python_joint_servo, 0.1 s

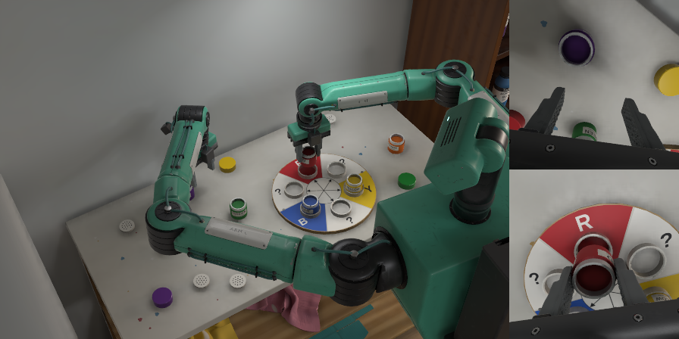R joints 93 3 -97 75 -86 84 -109, 615 90 88, 1 0 -100, 0 -100 0, 46. L joints 93 53 -96 82 93 -86 60, 665 395 94, -1 -1 -100, 51 -86 1, 68. Torso joints 574. Base. Camera -598 686 1465, 65 -23 -73, -38 -92 -4
right.servo_j([1.627, 0.061, -1.694, 1.307, -1.495, 1.465, -1.902])
right.gripper.move(0.046)
left.servo_j([1.627, 0.918, -1.680, 1.424, 1.627, -1.510, 1.041])
left.gripper.move(0.068)
torso.move(0.574)
base.move(0.000, 0.000, 0.000)

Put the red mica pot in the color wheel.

right.servo_j([1.627, 0.061, -1.693, 1.307, -1.495, 1.464, -1.903])
right.gripper.move(0.037)
left.servo_j([1.601, 0.920, -1.670, 1.314, 1.615, -1.499, 0.930])
base.move(0.000, 0.000, 0.001)
